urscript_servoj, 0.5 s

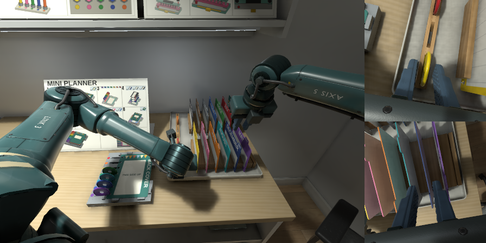R joints 102 5 -96 71 -89 73 38, 556 65 187, 30 16 -94, 50 -87 1, 23. L joints 86 48 -111 128 -140 89 118, 428 228 39, 51 29 -81, 50 -87 0, 24. Torso joints 346. Base. Head 28 35. Camera 107 41 491, 72 38 -57, 47 -88 0
servoj([1.7806, 0.0839, -1.6810, 1.2472, -1.5579, 1.2774, 0.6588]) # right
rq_move(203) # right
servoj([1.5085, 0.8424, -1.9415, 2.2419, -2.4425, 1.5553, 2.0647]) # left
rq_move(199) # left
set_torso([0.346])
set_base([0.000, 0.000, 0.0000])
set_head([0.4881, 0.6121])

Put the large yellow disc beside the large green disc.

servoj([1.7817, 0.0836, -1.6802, 1.2465, -1.5570, 1.2786, 0.6581]) # right
servoj([1.5274, 0.8353, -1.9680, 2.2391, -2.4379, 1.5424, 2.0785]) # left
rq_move(255) # left
set_head([0.4857, 0.6133])
